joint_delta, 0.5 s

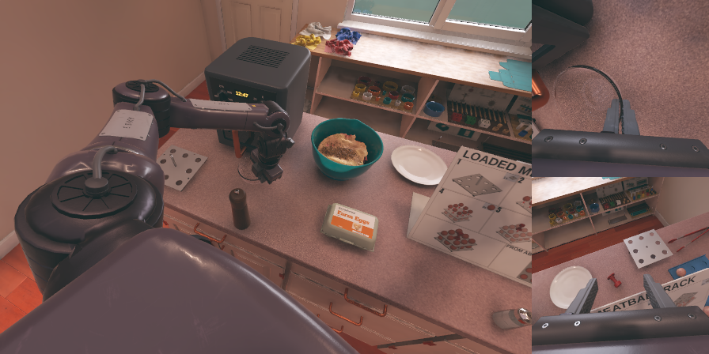R joints 107 15 -128 45 -37 8 -48, 838 -206 328, 71 2 -70, 2 -100 0, 70. L joints 66 60 -88 87 -73 -24 -75, 471 407 42, 5 24 -97, -18 -95 -24, 4. Torso joints 902. Base. Head 43 52. Camera 113 53 692, 45 42 -79, 68 -73 0

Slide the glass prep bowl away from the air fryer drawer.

R500501500500501501500500 L515459496526460489573496 E499500
